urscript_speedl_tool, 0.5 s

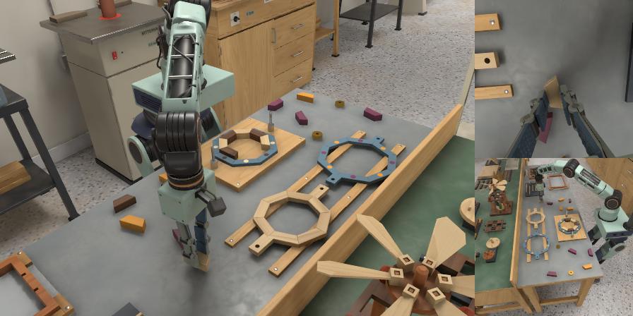R -114 611 566, 0 100 -1, -52 -1 -85, 23. Base. Camera 662, -3 56 83, 100 5 0

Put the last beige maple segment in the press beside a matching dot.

speedl(in_tool([-0.067, -0.250, -0.044, 0.01, -0.01, -0.40]), a=5)
rq_move(233)
set_base([0.000, 0.000, 0.000])
